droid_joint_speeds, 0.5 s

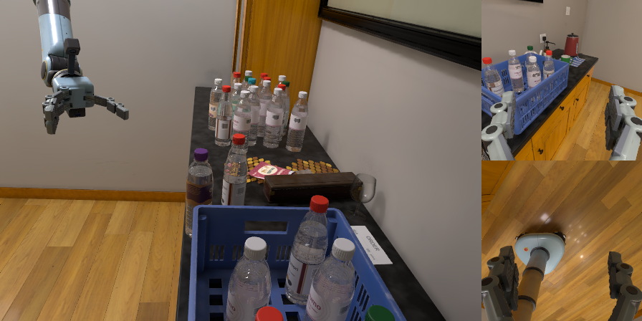R joints 29 0 84 0 -113 0, 515 -241 1100, 0 0 -100, 0 -100 0, 104. L joints -54 55 114 -124 -31 -14, 323 379 1141, 96 -26 -13, -26 -97 2, 104. Torso joints 717. Camera 899 75 1382, -54 71 -44, 77 64 9

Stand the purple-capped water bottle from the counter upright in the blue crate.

[0.00, 0.00, -0.01, 0.00, 0.00, 0.00, 0.00, 0.07, 0.08, 0.10, 0.78, 0.15, -0.54, 0.00, 0.000]
